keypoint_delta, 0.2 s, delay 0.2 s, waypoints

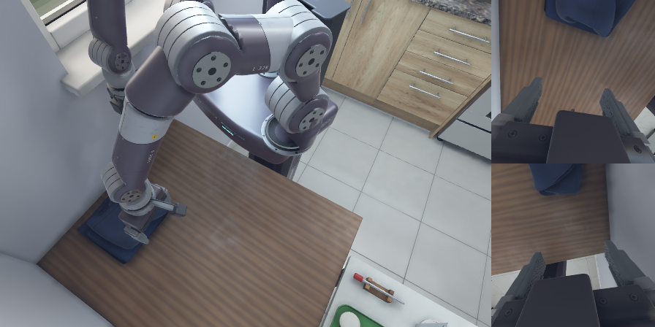R -270 626 496, 0 100 1, -83 -1 56, 94. L -206 681 234, -1 100 2, 41 -1 91, 92. Base. Camera 957, 2 86 51, 100 -3 0

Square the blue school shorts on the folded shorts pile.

R500500500500500499501500501 L498494502514501495489498498 B500500500
